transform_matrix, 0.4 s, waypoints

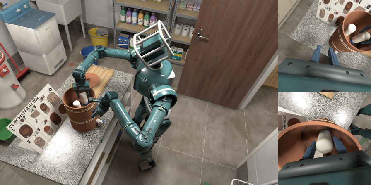R 509 -117 1060, 0 0 -100, -100 3 0, 57. L 464 137 1152, 54 -20 -82, -35 -94 0, 26. Base. Camera 460 878 2116, -24 -64 -73, -95 30 5
right matrix: -0.031 -0.999 0.005 0.509 -1.000 0.031 -0.004 -0.117 0.003 -0.005 -1.000 1.060; gripper: 0.057
left matrix: 0.768 -0.349 0.537 0.464 -0.287 -0.937 -0.199 0.137 0.573 -0.002 -0.820 1.152; gripper: 0.026
base: 0.000 0.000 0.000

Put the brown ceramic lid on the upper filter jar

right matrix: 0.058 -0.998 0.005 0.509 -0.998 -0.058 -0.004 -0.118 0.005 -0.004 -1.000 1.093
left matrix: 0.768 -0.349 0.537 0.465 -0.287 -0.937 -0.199 0.137 0.573 -0.001 -0.820 1.152
